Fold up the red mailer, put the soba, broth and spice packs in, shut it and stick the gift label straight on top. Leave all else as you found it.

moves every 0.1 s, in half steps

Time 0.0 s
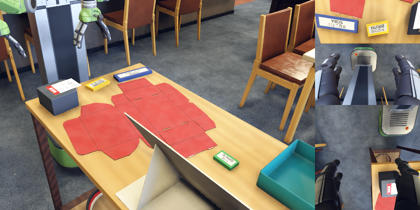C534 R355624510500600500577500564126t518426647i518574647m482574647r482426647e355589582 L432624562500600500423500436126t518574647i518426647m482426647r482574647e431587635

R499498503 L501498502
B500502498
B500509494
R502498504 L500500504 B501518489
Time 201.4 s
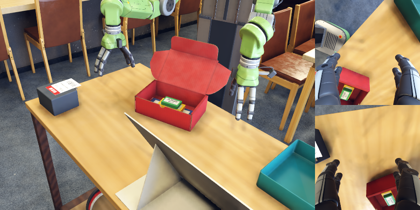C534 R461636522500600500581500559126t519426647i518574647m482574647r482426646e509585582 L575635459500600500493500400126t519574646i518426647m482426647r482574647e603590529

hold
hold
hold
R504498507t500504500i500496500m500496500r500504500 L502498508t500495500i500503500m500503500r500497500
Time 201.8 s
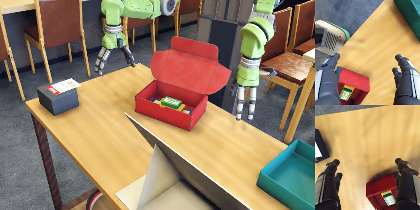C534 R461635522500600500581500559126t519426647i518574647m482574647r482426646e509585582 L575635459500600500493500400126t519574646i518426647m482426647r482574647e603590529

R509496513499500503500t500505500i500495500m500495500r500505500 L505496515497500499500t500494500i500505500m500505500r500495500
R512496516m500495500r500505500 L509496518
R514496515500498504500t500504500i500496500m500496500r500505500 L510496520496500500500t500496500i500504499m500504499r500496499
R514496515500498504500t500503500i500496500m500496500r500505500 L508496521495500498500t500497500i500504499m500504499r500496499
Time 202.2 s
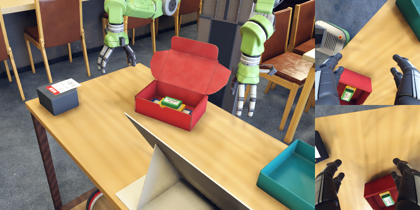C534 R463635524498600499581502559121t519431647i518568647m482568647r482433647e511586585 L576635462501600498493498400119t519567647i518432647m482432647r482568647e604591533

R513496518500500504500t500503500i500496500m500496500r500505500 L508496521i500504500m500504500r500496500
R513498518499500503500t500503500i500496500m500496500r500504500 L508496521496502497500t500498500i500505500m500505500r500495500
R516496519499500503500t500503500i500496500m500496500r500504500 L509496522t500497500i500505500m500506500r500494500
R517496521498498505500t500503500i500496500m500496500r500504500 L510496524496500497500t500497500i500505500
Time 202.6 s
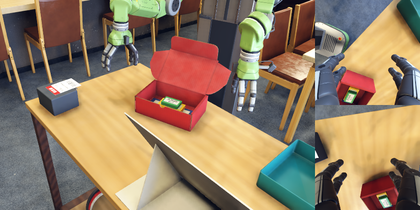C534 R466634528495600499580505559111t519436647i518563647m482563647r482438647e515587589 L578634466502600495492495400109t519564647i518438647m482438647r482562647e606592538

R518496523498498505500t500503500i500497500m500496500r500504500 L511496526495500498500t500497500i500505500m500505500r500495500
R518496523500498504500t500503500i500497500m500496500r500505500 L511496528495500498500t500497500i500505500m500506500r500495500
R518496523500500504500t500503500i500497500m500496500r500505500 L510496529495502498500t500497500i500505500m500506500r500494500
R518496523500500504500t500503500i500496500m500496500r500505500 L509496527495502498500t500496500i500505500m500506500r500495500
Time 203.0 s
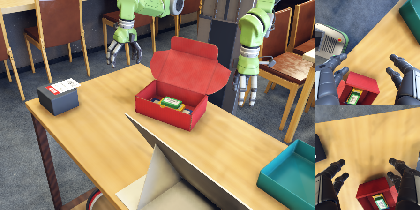C534 R470633532491600498579509560103t519440647i518559647m482558647r482444647e519588595 L580633472504600491492491401099t519559647i518444646m482445646r482555646e608593545

R518496523500498504500t500503500m500496500r500505500 L511496526t500496500i500505500m500506500r500494500
R518496523499498507500t500504500i500496500m500496500r500505500 L511496526496500497500t500496500i500505500m500506500r500494500
R519496524t500504500i500496500m500496500r500505500 L511496528495500498500t500496500i500505500m500506500r500494500
R520496523500500504500t500504500m500496500r500505500 L512496530495500498500t500496500i500505500m500506500r500495500
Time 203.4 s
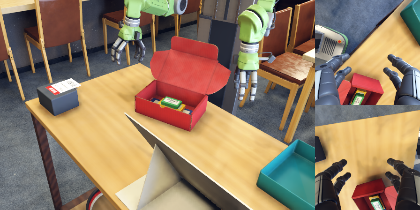C534 R473633537487599497578512561095t519444647i518555647m482553647r482450647e524589601 L582633477505599487491488401089t519555647i518450646m482452646r482549646e611594551

R519496522498500505500t500503500i500496500m500496500r500505500 L512496530495500498500t500496500i500505500m500506498r500494499
R518496523498498505500t500503500i500496500m500496500r500505500 L511496528496502497500t500495500i500505499m500505496r500495497
R519496524500498504500t500504500i500496500m500496500r500505498 L511496526496502497500t500495500i500505498m500506494r500494495
R519496524500500504500t500504500i500496500m500496500r500505497 L509496527495500498500t500495500i500506495m500505493r500495493
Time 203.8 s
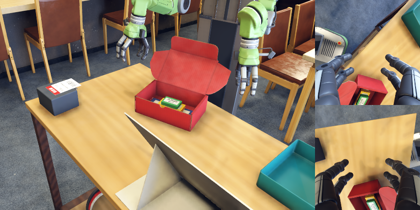C534 R477632542483598496577516561086t519448647i518550647m482549647r482456646e528589607 L585632483506598484490484402077t519549647i518456646m482460643r482541644e614594558

R518496523500500504500t500504500i500496500m500495500r500506494 L510496529495500498500t500495500i500506493m500504493r500495493
R517498521498500505500t500504499i500496499m500495498r500505493 L511498528495500498500t500496499i500505493m500504493r500496493
R517500521498500505500t500504500i500496500m500495497r500504494 L510500524496500500500t500495496i500504493m500504493r500496493
R517504521498502505500t500504500i500495497m500494493r500504493 L507502523496498500500t500495494i500504494m500505495r500496494
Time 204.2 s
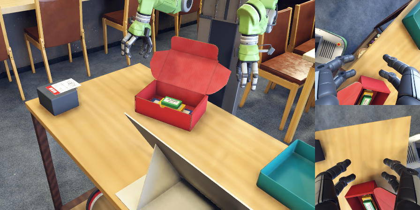C534 R481631546479598495577520561076t519454646i518546646m482542645r482463639e532590613 L586631488507598479490480403063t519543645i518464637m482466634r482535635e618595565

R515506517495502504500t500504498i500495495m500495493r500504493 L507506523494498501500t500495494i500504493m500505497r500495496
R515508513495504503500t500504496i500494493m500496493r500504493 L505508520495496503500t500494492i500504495m500505499r500495498
R514510511495504503500t500505493i500495493m500496493r500504496 L504510518495496503500t500495492i500504497r500495499
R512512510495504503500t500505493i500496493m500496493r500504498 L501512515495496503500t500495493i500505500m500505500r500495500
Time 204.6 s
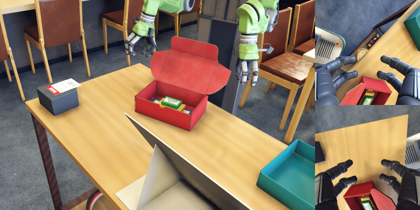C534 R484633549476597492578524558063t519459643i518538640m482536636r482468631e535591619 L587633492506597475493476403050t519535636i518469630m482472631r482529631e621596570

R512512510495506503500t500505493i500496493m500496494r500505500 L500512513494494505500t500496495i500505500m500505500r500495500
R510510506494506501500t500504494i500496493m500496496r500505500 L502512513495494504500t500496497i500505500m500505500r500495500
R507510505494504501500t500504494i500495495m500495498r500505500 L501512511495496504500t500496499i500505500m500505500r500495500
R507512505495504503500t500504495i500495498m500495500r500505500 L500510509495496504500t500497500i500505500m500505500r500495500
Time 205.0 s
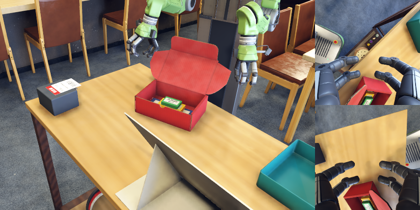C534 R485636550475596489579528554051t519466634i518532631m482530630r482474631e537592624 L587636495504596472497472404039t519530631i518475631m482477631r482523631e624597575

R507510505495504503500t500504496i500495499m500495500r500505500 L502508508495496503500t500494500i500505500m500505500r500495500
R507508505496504502500t500504498i500495500m500495500r500505500 L502508508496496502500t500494500i500505500m500505500r500495500
R506506504496502502500t500504500i500495500m500495500r500505500 L501508506499496503500t500494500i500505500m500505500r500495500
R504504503t500504500i500495500m500495500r500505500 L500504504499498503500t500495500i500505500m500505500r500495500
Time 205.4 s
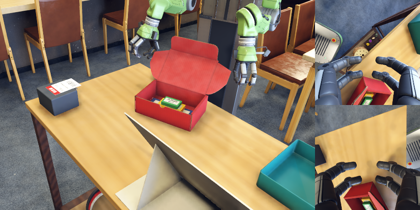C534 R487637551473595486580531551040t519471630i518526631m482524630r482480630e538592627 L588637496503595470501470405027t519523631i518481631m482483631r482517631e626597577

Rt500506500i500495500m500495500r500505500 Lt500496500i500505500m500505500r500495500
Rt500505500i500495500m500495500r500505500 Lt500496500i500505500m500505500r500495500
Rt500505500i500495500m500495500r500505500 Lt500495500i500505500m500505500r500495500
Rt500504500i500495500m500495500r500505500 Lt500495500i500505500m500505500r500495500
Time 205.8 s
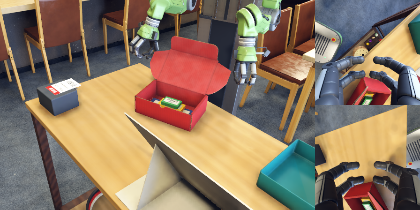C534 R487638551472595486580531551028t519477631i518521630m482519630r482486631e539592627 L587638496503595469501469405016t519518631i518486631m482489631r482512631e627597578

Rt500504500i500495500m500495500r500505500 Lt500495500i500505500m500505500r500495500
R500500500t500505500i500495500m500495500r500505500 Lt500495500i500505500m500505500r500495500
Rt500505500i500495500m500495500r500505500 L501500497t500495500i500505500m500504500r500495500
Rt500505500i500495500m500495500r500505500 Lt500495500i500505500
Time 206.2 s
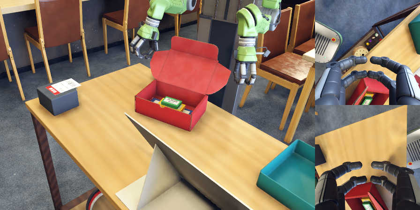C534 R487638551472595486580531551016t519483631i518515631m482513630r482491631e538592627 L588638496503595469501469405004t519512631i518492631m482493631r482507631e627597577

Rt500505500i500495500m500495500r500505500 L500500500t500495499i500504500
R500500500t500505500i500495500m500495500 Lt500495500
Rt500505500i500495500m500495500 Lt500499499i500502499m500504498r500496498
Rt500505500i500495500m500495500 Lt500498498i500504497m500506497r500494497
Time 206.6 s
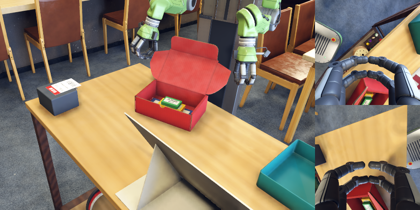C534 R487638551472595486580531551004t519489631i518509631m482508631r482495631e538592627 L588638496503595469501469405000t519507631i518494631m482493632r482506632e627597577

Rt500505500i500495500 Li500505497
Rt500505500
Rt500500499i500499499m500497498r500503498 Lr500495497
Rt500502498i500496498m500494497r500505497 Lm500505497r500496497
Li500503498
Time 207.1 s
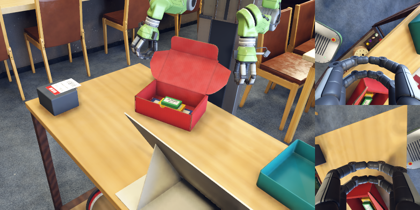C534 R487638551472595486580531551000t519493630i518505631m482506631r482494631e538592627 L588638496503595469501469405000t519508630i518495630m482494631r482506631e627597577

Ri500496498r500505497
R505500497499502498500 L495500504m500504497
R528502489497504495500m500495497 L479502517502498504500
R545502482496506491500m500496497r500504497 L462502527504496509500t500499499r500496498
R537492480497506488500 L460492519507494510500r500497498
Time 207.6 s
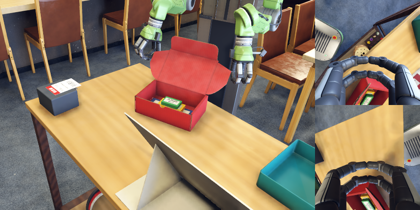C534 R491638549475596485582529549000t519493630i518505631m482506631r482494631e537592628 L585638498502595470502470405000t519508630i518495630m482494631r482506631e628597577

R520478477500506487500i500497498 L469478504511494508500m500503498
R503468474502502486500 L477468489513496505500
R491464469502498486500 L480464477515500504500
R486462462506494484500t500501499m500497498 L474462466517506503500
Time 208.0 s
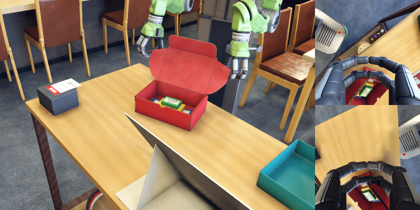C534 R494632543484598486586520547000t519493630i518505630m482506631r482495631e534592620 L578632498497598479507480402000t519508630i518495630m482494631r482506631e622597569

R486464453506488484500 L468464462516512506500i500502499
R493470450501480484500m500498498 L462470467513522509500m500503498
R503476452496474487500r500504498 L459476476510528511500
R508482463494472492500 L464484486504528509500
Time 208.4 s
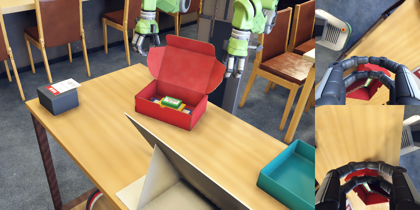C534 R492626533497599486581510558000t519492630i518505630m482505630r482493631e528589607 L570626491490599490494490401000t519508630i518495630m482495630r482508632e614594557

R509488473494474496500m500499498 L472488494501524506500r500494497
R507490479495478498500 L478490495498522505500m500503499
R506492479495478498500i500498498 L479492494498522505500
R506494479497478499500i500498499r500503498 L479496494500524504500
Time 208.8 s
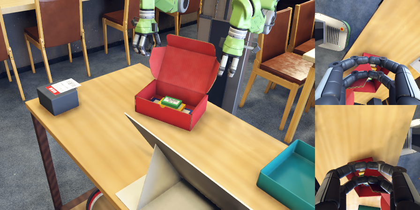C534 R493625528502599483569511571000t519492630i518505630m482507630r482494631e526588603 L564624489485599492478489403000t519508630i518495630m482494630r482507632e611593554

R506496479497476499500 L479496494499524503500t500499499
R507496479496476500500i500498499 L479496494497524504500
R507496479496476500500r500503498 L478496495497524504500m500503498
R510496475496476502500 L473498495496524502500
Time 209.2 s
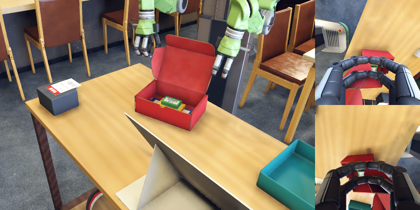C534 R495624523506598482556512582000t519492630i518505630m482507630r482494631e524587599 L560624487482598495461488409000t519508630i518495630m482494630r482507631e609592551

R512498470497476504500 L468498493496524500500
R509500469498480505500r500502498 L469500491496520500500r500496497
R506502472497484504500 L475502490496514500500
R504500485m500498499 L486502494497508499500
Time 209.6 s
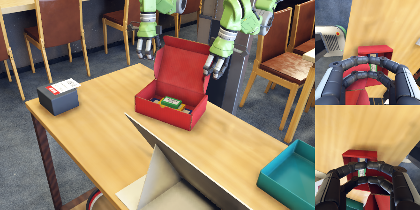C534 R496624516506598481542515590000t519492630i518505630m482507630r482494630e523587595 L553624485481598495448485416000t519509630i518495630m482494630r482507631e606592547

Lm500502499
Lr500497498
hold
R501500502
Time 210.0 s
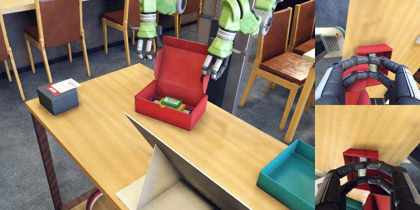C534 R496624515506598481541515590000t519492630i518505630m482507629r482494630e522587594 L553624485481598495446485417000t519509630i518495630m482494630r482507631e606592546

R492500506t500499500i500500499m500501500r500499499 L510500497t500501499i500500499m500500499r500500498
R475500517t500491501i500510501m500510502r500489501 L528500489t500509501i500490501m500489501r500510500
R472502529500506500500t500482502i500520501m500521502r500478501 L539502492501494502500t500517502i500479501m500478501r500521500
R485508538500516500500t500481501i500522501m500523501r500477501 L540506509499484503500t500519501i500477500m500477501r500522500
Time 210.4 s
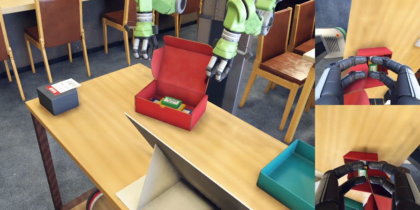C534 R492624518506598481543515589014t519483631i518513631m482515631r482485631e522587596 L557625483481598495448485416014t519517631i518487631m482485630r482515631e607592547

R501512544497522499500m500518499r500485500 L536512524499478503500t500513501i500484500m500481500
R514514547497524499500m500511499 L532514533499476503500t500505500m500488500r500507500
R518514545497526499500m500506499 L527514538501474502500r500502500
R517514543498528496500m500501500r500500499 L527514538502472504500m500500499
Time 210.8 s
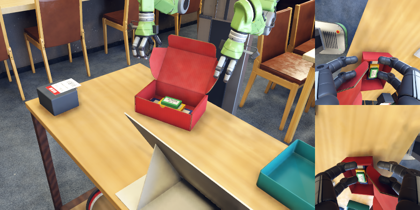C534 R494627528503597478558516580042t519471632i518529631m482533630r482470631e527590606 L564627489480598491464484408042t519529632i518472631m482466631r482530630e613595557

R517514543498528496500t500501499m500497500 L527514538502474504500t500499499m500504500
R518516542496526497500m500495500r500501500 L527516538499474503500r500499500
R518516542496526497500 L526516539499474503500m500504501
R519514544498526496500 L526514539502474504500
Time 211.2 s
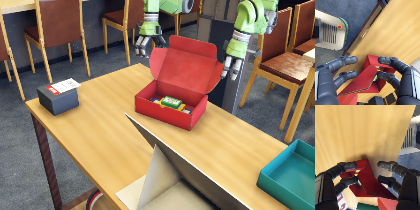C534 R497631537501597475573517566042t519471631i518529631m482530630r482470630e534592617 L570631497479597487484483403041t519529631i518471631m482470631r482530630e619597567

R521512543497524499500r500501500 L526512540500476504500r500499500
R523510542494522501500 L526510543496478506500m500501500r500499500
R526504539490516503500r500502500 L518504542492484506500
R527494533486508507500 L511494541487492509500
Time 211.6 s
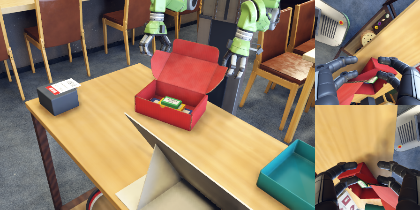C534 R502632545496595471583520553041t519472631i518529631m482529630r482470631e540591629 L575633506478596481500480402041t519528631i518471631m482471631r482529631e627596580

R522490523487502506500 L506490530488498508500
Rm500499500e509516522 L503494514
R503498501e500522500 L499498503498500501500r500498500e502496504
R498500496500500500500 Le504494503
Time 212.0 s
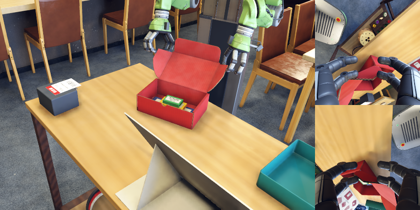C534 R505631548493593465583525550041t519472631i518529631m482529630r482471631e543592636 L576631510475593475502475403041t519528631i518471631m482471631r482530631e633595586

hold
Lr500498500
hold
R508506503 L500506509501500502500r500497500
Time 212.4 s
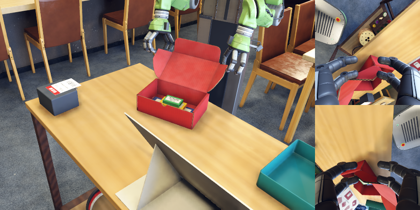C534 R505631548493593465583525550041t519472631i518529631m482529630r482472631e543592636 L575631509475593475502475403041t519528631i518471631m482471631r482529631e633594586

R520514508498498496500 L495514522502500504500
R529516506497496495500m500499500 L490516529503502505500
R532510498498496492500 L483510528503502505500r500499499
R537504489499496489500r500506500e493500504 L471500523505502506500m500495501r500501500e514514484
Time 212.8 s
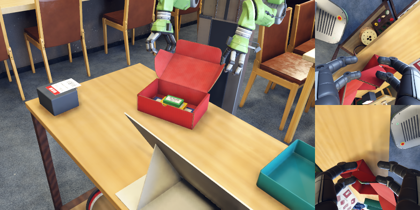C534 R508632549494592462582526551041t519472631i518529631m482525631r482463630e544592640 L575633514472593476501475403041t519528631i518471631m482482628r482527631e637593589

R538494477499496489500r500511501 L460488513505500506500m500488504
R527484469m500506501 L457480499m500485505
R523476464m500512504r500502500 L454472498m500482506
R510476466505502497500m500511504r500499500 L464474491504498498500m500489503r500499499
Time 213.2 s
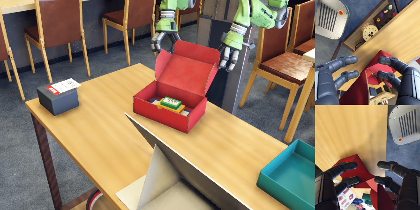C534 R514629544499592462582522553041t519472631i518529631m482524629r482474630e539592638 L567630516469593479502478402041t519528631i518471631m482470631r482531632e637596582

R498472468513502494500m500510503e470540421 L473470482511500495500m500500499e481504474
R490470467518500491500m500508503r500498500e470530401 L480470472517500489500m500504499r500496498e432502438
R486470462522500487500m500506502r500498500 L480470468524502486500r500495498
R482474460524500486500m500503501 L477472462525502488500m500503500
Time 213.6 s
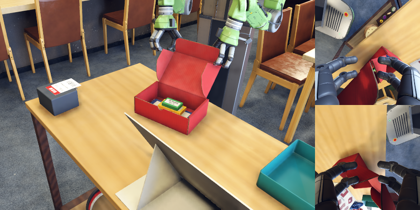C534 R513624538505596473583511554041t519472630i518529631m482532632r482472630e533596620 L562624511475596489501489401041t519528631i518471631m482470631r482530630e624596570

R480476459525500488500r500498500 L479478461525500488500
R481480460527500487500m500499500 L479480461524500486500r500496500
R481482460529500486500 L478484464526500485500
R481486460529500486500m500498499 L480488463528500484500
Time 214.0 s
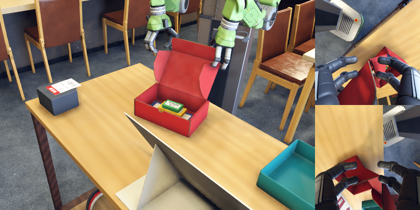C534 R508620530516598492583491555041t519472630i518529631m482532632r482470630e526587601 L558620503485599508501508400041t519528631i518471631m482471631r482527630e611588554

R481490460528502484500m500498499 L480492463531500485500
R481496460528502484500m500497499r500501500 L480498463531500485500m500501499r500499500
R482500462529500486500m500497500 L482504462530500483500r500500501
R481504465529500486500 L482508464528500484500
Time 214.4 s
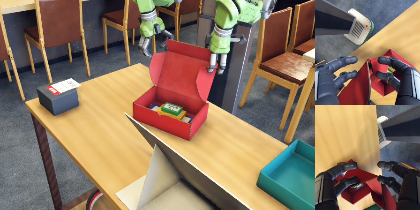C534 R504619522527595513581470551041t519472630i518529631m482529630r482471630e518570583 L554619495496595530503530405041t519528631i518471631m482470631r482527630e600571539

R481508465527500487500m500498500 L483510466526500485500
R485508469522500489500 L486510471521500488500m500504500r500501501
R493504486 L493508486
Lm500506499
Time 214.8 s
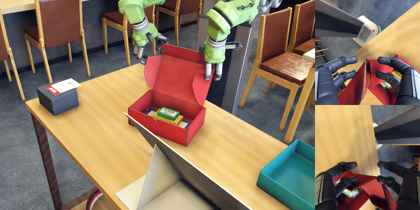C534 R501620516535589528578456545041t519472631i518529631m482529630r482471630e511561569 L550619489504590544505544410041t519528631i518471631m482468631r482527630e592562526

Rr500501501 Lm500507499r500501501
Rm500499501
R501500502m500500501 Lm500507498
Rm500501500r500501500 L501504502502500499500
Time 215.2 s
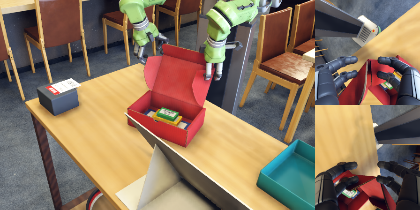C534 R501620517534590527578457545041t519472631i518529631m482528631r482471631e511562570 L551620490503590543505543410041t519528631i518471631m482470631r482529631e592563526

Lm500506498
Lr500499500
hold
R505504506496502502500r500500499 Lm500506498
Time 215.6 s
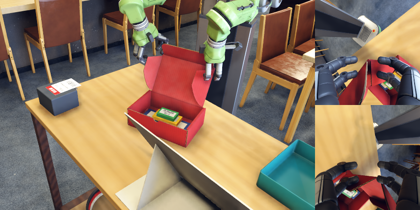C534 R501620516534590527578457545041t519472631i518529631m482528631r482472631e511562570 L551620490503590544505543410041t519528631i518471631m482471631r482529631e592562526

R512514516487502506500 Lr500499500
R513518518478502511500
R508514512471502514500 Lm500506498r500498500
R505508502468502516500e525554557
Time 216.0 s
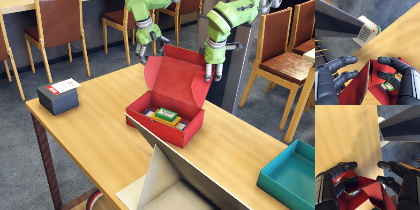C534 R503623518528595513582469549041t519472631i518529631m482528630r482472630e516572580 L551620490504590544505543410041t519528631i518471631m482473630r482530631e592563526

R503508496466502517500m500501501 Lr500497500
R504506494466502517500 Lm500503499
R503506492466502517500 Lr500496499
R509506487466502517500 Lm500502499
